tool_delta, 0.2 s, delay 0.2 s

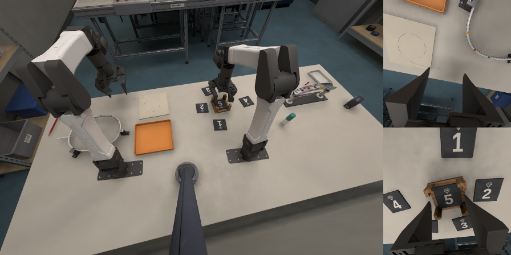R 172 570 474, 1 100 -1, -97 0 -23, 75. L -363 492 453, 0 100 4, -97 1 -23, 75. Camera 627, 0 88 48, 100 0 0

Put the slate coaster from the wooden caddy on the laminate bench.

R502498522500500500500
